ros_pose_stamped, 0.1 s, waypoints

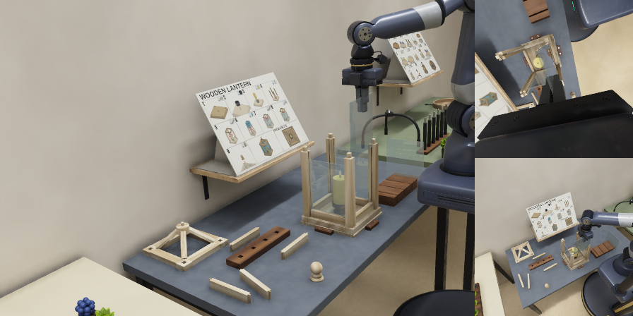R 303 238 1111, 0 0 -100, -100 1 0, 3. Base. Camera -384 1561 1462, 65 -70 -31, -75 -65 -9
pose: {position: {x: 0.3027, y: 0.2376, z: 1.1115}, orientation: {x: 0.704, y: -0.710, z: 0.000, w: 0.000}}
gripper: {position: 0.0025}
base: {forward: 0.0000, left: 0.0000, turn_left: 0.000}

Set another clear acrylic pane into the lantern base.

pose: {position: {x: 0.3023, y: 0.2375, z: 1.1002}, orientation: {x: 0.700, y: -0.714, z: 0.003, w: 0.001}}
gripper: {position: 0.0000}
